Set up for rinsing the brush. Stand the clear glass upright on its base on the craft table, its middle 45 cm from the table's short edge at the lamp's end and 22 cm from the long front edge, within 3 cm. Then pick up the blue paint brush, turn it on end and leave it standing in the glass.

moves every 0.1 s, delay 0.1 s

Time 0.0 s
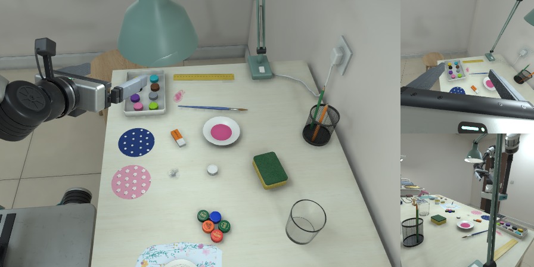C552 R453631395530548582595496468128e368537331

hold
R502500497
R504500491
R511500479500501501500
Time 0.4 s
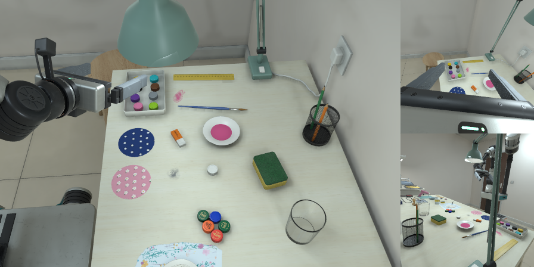C552 R453631395530548582595496468128e368537331

R518500466500502502500
R527502453500505505500
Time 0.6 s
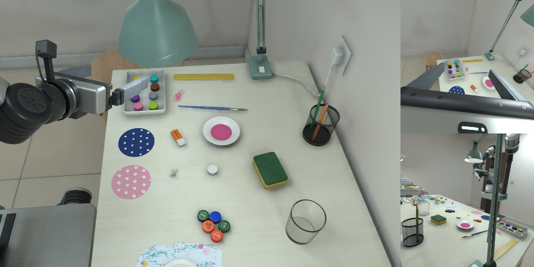C552 R454631392530548582595496468128e370537330

R533504444499508509500
R537507441498512512500
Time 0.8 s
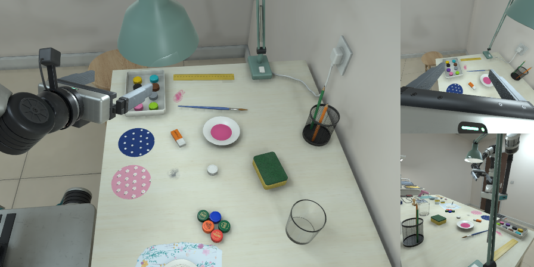C552 R459632384531549582594499465128e373537329

R537508444497515515500
R534510450497517516500
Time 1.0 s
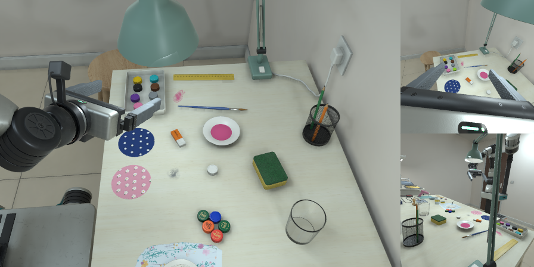C552 R464632375532552579591505460128e376538328

R532511456497518517500
R529512461496518517500
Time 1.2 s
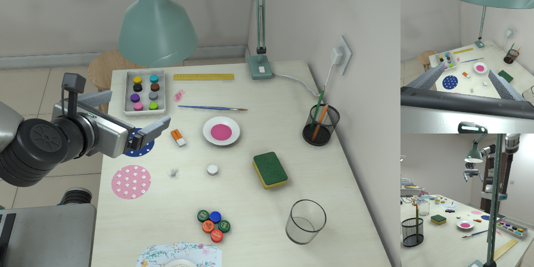C552 R470634367534556575587512452128e379539328

R528512465495519517500
R528513468494519516500
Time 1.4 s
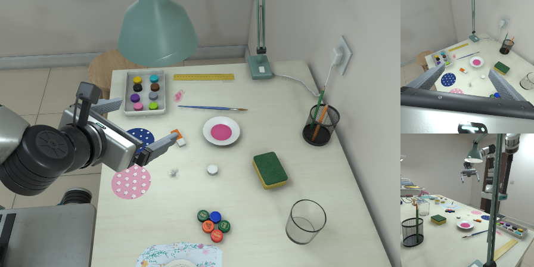C552 R474636361536561571580519443128e381539327

R528514469494519516500
R529515470494519515500
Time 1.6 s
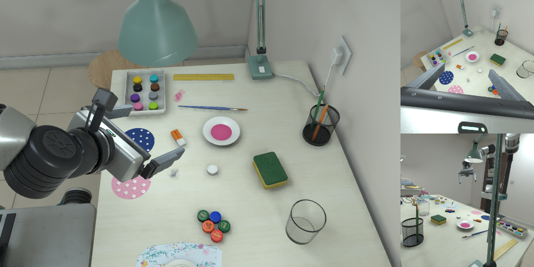C552 R478638356537566565572524435128e383540327

R530517471493519515500
R532519472492519514500
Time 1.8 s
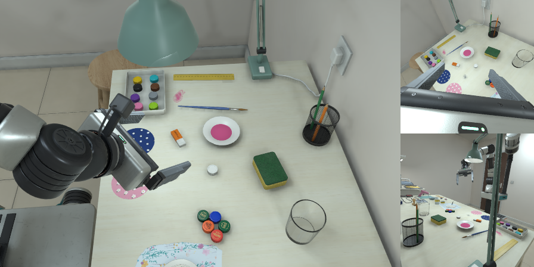C552 R483640352538571560563528428128e386541328

R533521473491520514500
R536524474490520512500
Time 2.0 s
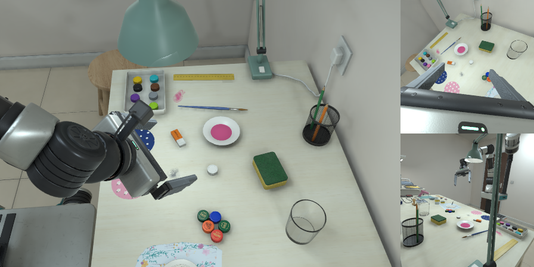C552 R488643347537576553553529420128e390542329

R538527475489521511500
R542531477488521509500
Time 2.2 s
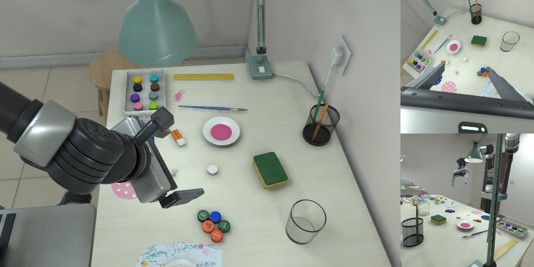C552 R493647343537581545542528414128e395544330

R545534479487521507500
R549538482487521502500
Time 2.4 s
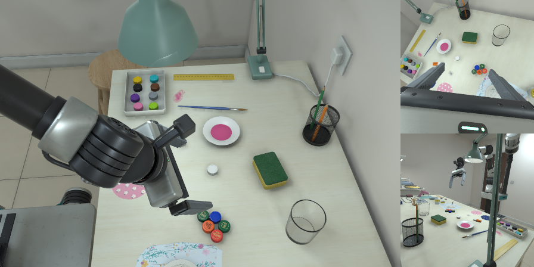C552 R499652339537586535531525408128e401548333

R553542485486520498500
R554543490487519492500
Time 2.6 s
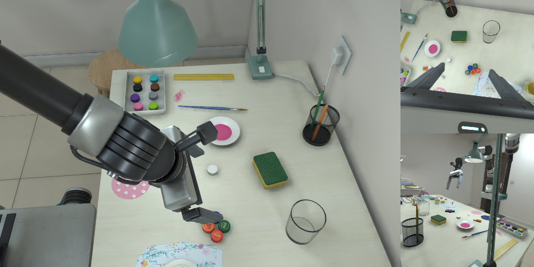C552 R507658337538589525520518404128e407552337

R554543494487517487500
R551540498489514482500
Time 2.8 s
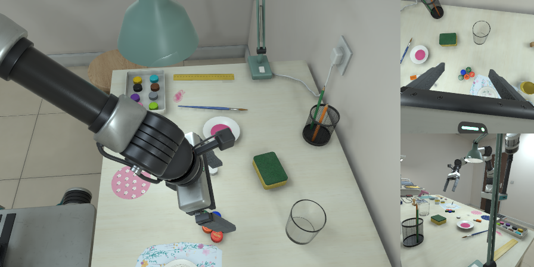C552 R515664335543589515511511401128e412556342

R547536501491512479500
R541533501494509478500
